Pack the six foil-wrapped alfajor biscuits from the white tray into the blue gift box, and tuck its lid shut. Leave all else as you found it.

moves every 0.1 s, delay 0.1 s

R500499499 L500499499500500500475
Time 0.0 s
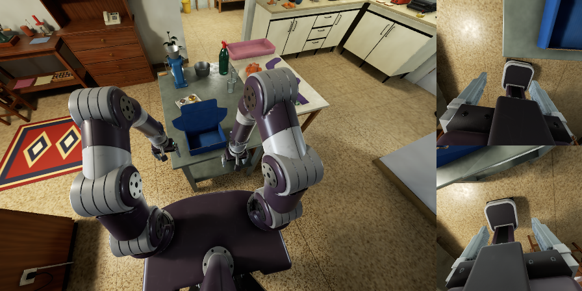C558 R523673335500600501599500517094e529549315 L439672341500600499599500517094e443554308

L498500498500498500500
L493501497500495500500
L484504494501490501500
L474506491501484502500
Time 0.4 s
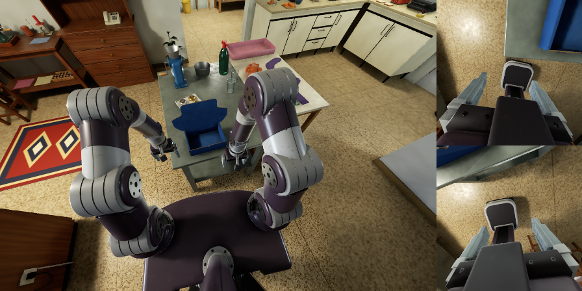C558 R523673335500600501599500517094e529549315 L436672341500600499598500522094e442554308

L467508489501479503500
L461509488502476503500
L459510487502475503500
L459510487502474503500
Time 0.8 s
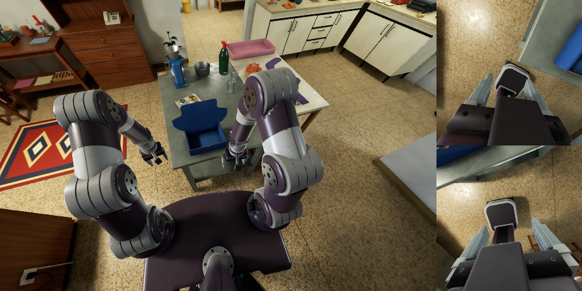C558 R523673335500600501599500517094e529549315 L424676337497600501588502547069e435556307

L459509487501474504500
L458509487501474504500
L458510486501474504500
L458510486502474504500
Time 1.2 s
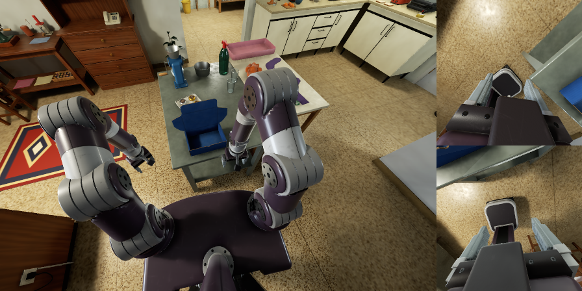C558 R523673335500600501599500517094e529549315 L405681331493600501561504579069e425560306

L458509486502474504500
L459509487502474504500
L458509487501473503500
L459509487501474503500
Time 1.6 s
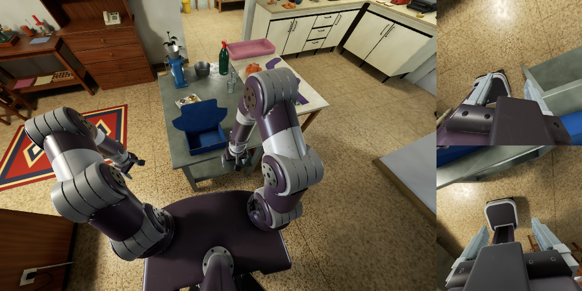C558 R523673335500600501599500517094e529549315 L388686326489599499527504596069e415565303

L458509486502474504500
L459509486502474504500
L461508487501475504500
L464508488501477504500
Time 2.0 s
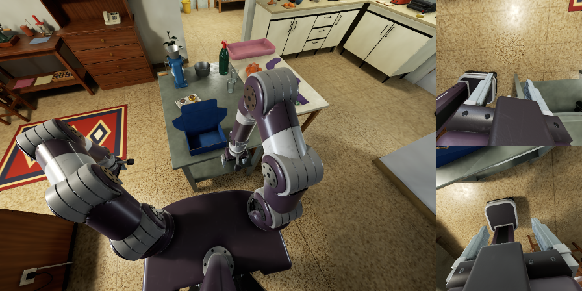C558 R523673335500600501599500517094e530549315 L371690321486599497489502599069e405572300

L472506490501482503500
L482503494501488502500
L491500497501494502500
hold
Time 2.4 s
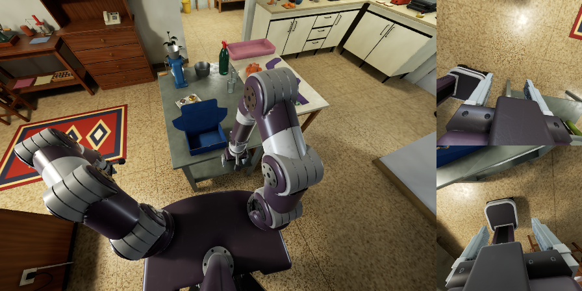C558 R523673335500600501599500517094e530549315 L361693317485599494467500594069e399577297

L500498499
L501499499500500500500
hold
hold
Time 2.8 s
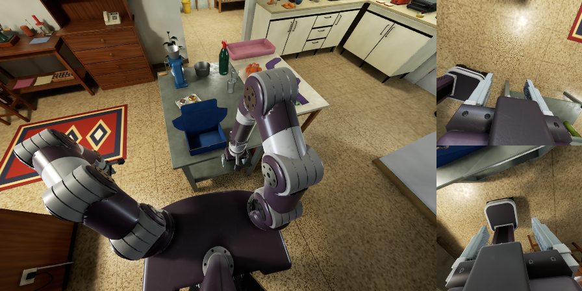C558 R523673335500600501599500517094e529549315 L360693317484599494466500594069e399578297

hold
hold
L501498499
L502497499
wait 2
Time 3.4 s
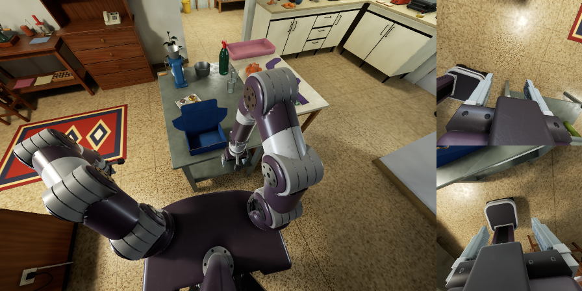C558 R523673335500600501599500517094e530549315 L360693317484599494466500594069e399577297

hold
B500501498
B500505493
B499511487
B499516480
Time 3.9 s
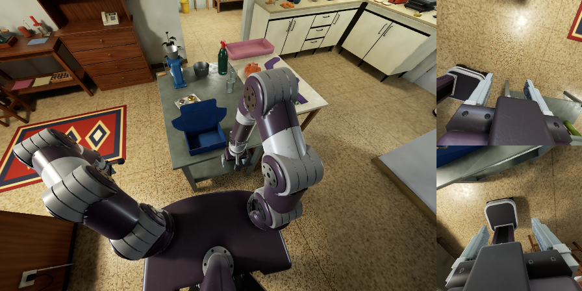C558 R522673335500600501599500517094e529549316 L360692317484598494466500594069e398577296

B499521473
B499526466
B499532460
B500536454
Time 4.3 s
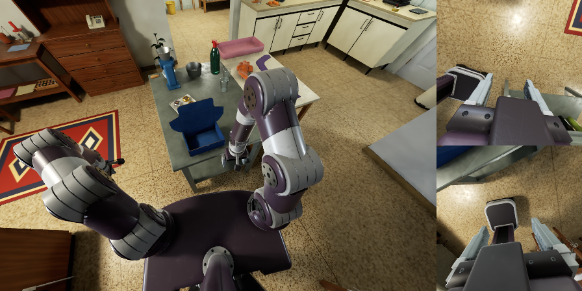C558 R523673335500600501599500517094e530549316 L360692317484599494466500594069e399577296

B500541448
B499545442
B499549437
B500552433
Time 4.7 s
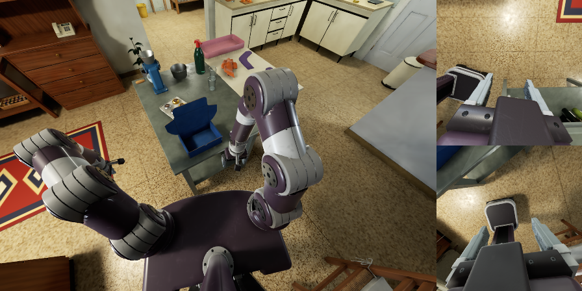C558 R522673335500600500599500517094e529549315 L360692317484599494466500594069e398577297

B500556428
B500559425
B501562421
B501564418
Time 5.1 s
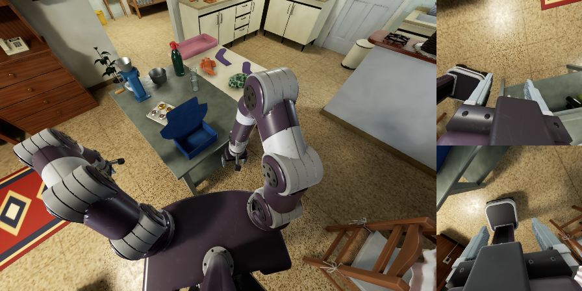C558 R522673335500600501599500517094e530549317 L360692317484599494466500594069e400577295

B501565416
B501567413
B501568413
R501500500 B501569412
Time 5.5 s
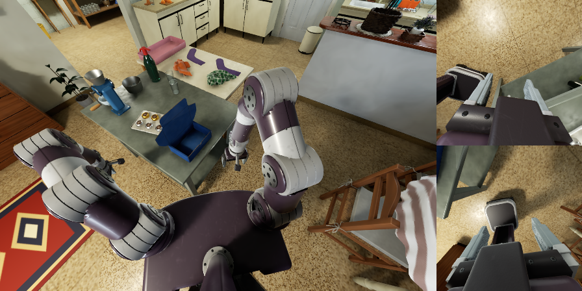C558 R523673335500600501599500517094e531549318 L360692318484599494466500594069e401577295

B501569412
B501569412
B501567414
B501566415
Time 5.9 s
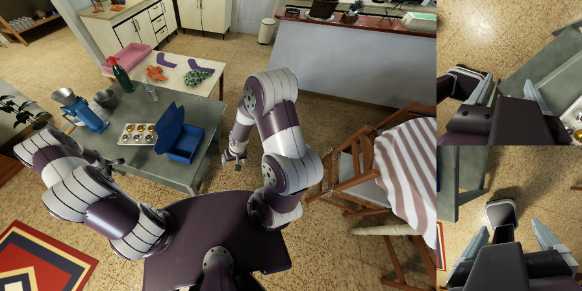C558 R523673335500600501599500517094e531549318 L360692318484599494466500594069e401577295

B501564417
B501563419
B500561422
B500558426
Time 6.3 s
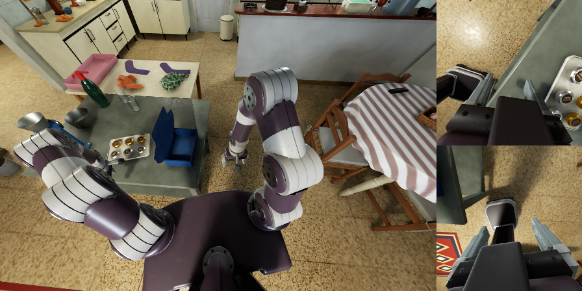C558 R523673335500600501599500517094e530549316 L360692318484599494466500594069e399577298

B500553431
B500550436
B500547440
B500543445
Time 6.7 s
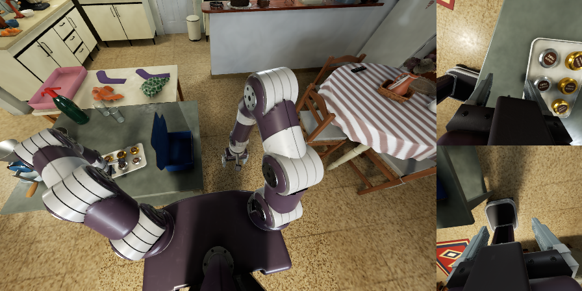C558 R523673335500600501599500517094e531549317 L360692317484599494466500594069e401577296

B499538451
B499533457
B499529463
B499523470
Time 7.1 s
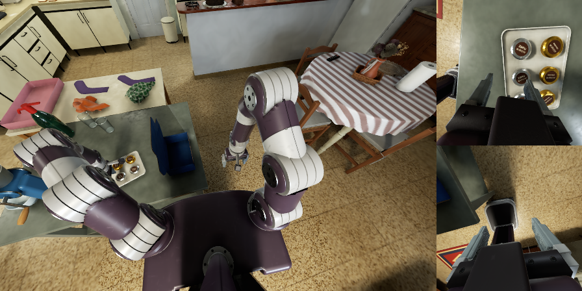C558 R523673335500600501599500517094e531549317 L361693317484599494466500594069e401577296

B499518477
B500513484
B500508490
hold
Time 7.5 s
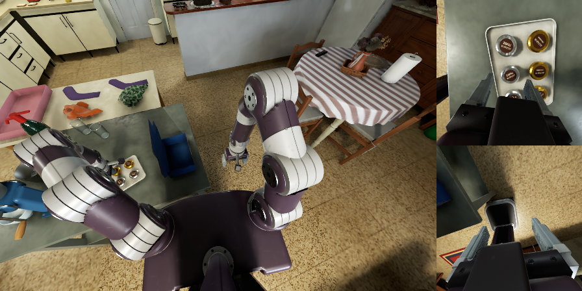C558 R523673335500600501599500517094e530549316 L361693317484599494466500594069e400577297

hold
hold
hold
hold
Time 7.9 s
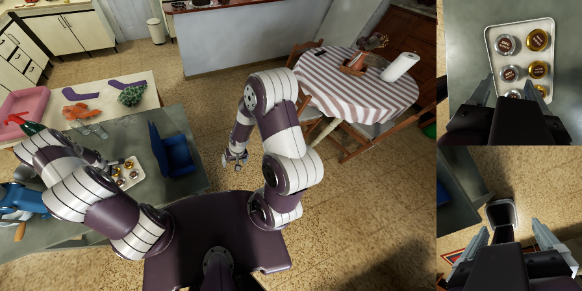C558 R523673335500600501599500517094e529549315 L360692317484599494466500594069e399577297

L501503500
L502508501
L503517502
L504524502
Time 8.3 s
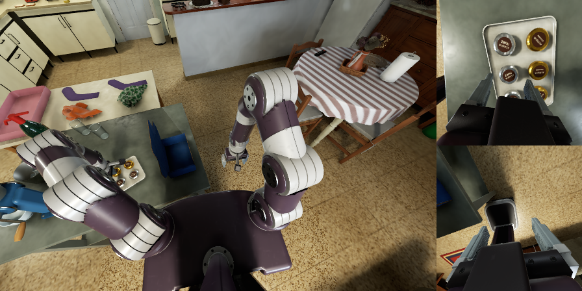C558 R523673335500600501599500517094e530549316 L360695318484599494466500594069e399579298

L503528502
L502527501500500500496
L502520500
L501512499501500501496
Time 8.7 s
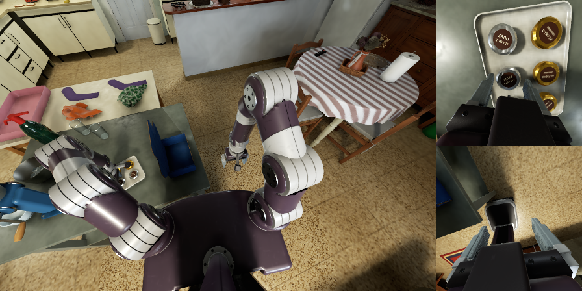C558 R523673335500600501599500517094e530549315 L361707319485599494466501594065e397588300

L501505499
L501501499500500500496
L501499500500500500500
L500498500500500500496
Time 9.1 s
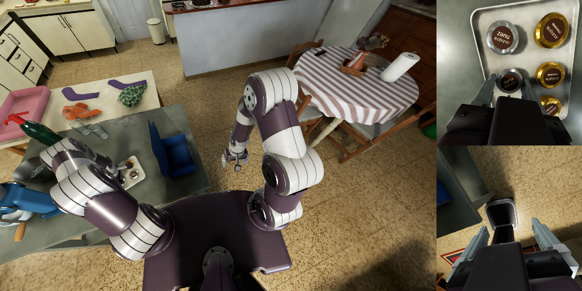C558 R523673335500600501599500517094e530549315 L361709319484599494466500594057e396592301

hold
L501499499500500500496
hold
L501498499501500501496
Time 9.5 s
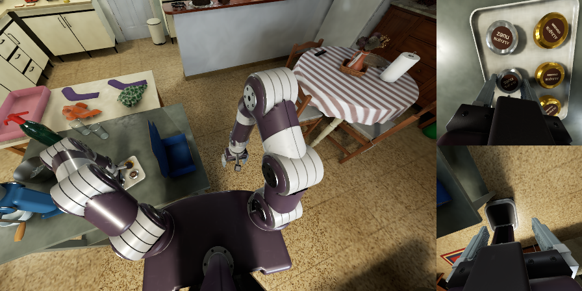C558 R523673335500600501599500517094e530549315 L361709319484599494466500594054e396592301

L501494500
L502488500
L503477499500500500506
L505463497
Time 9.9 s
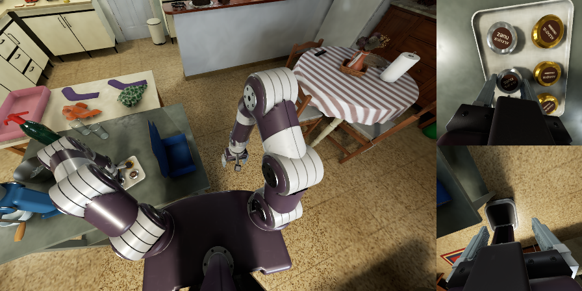C558 R523673335500600501599500517094e530549315 L362706319483598495466499594053e397590300

L513455494499500500500
L524452490498499499500
L534456487497499499500
L542462483497499498500
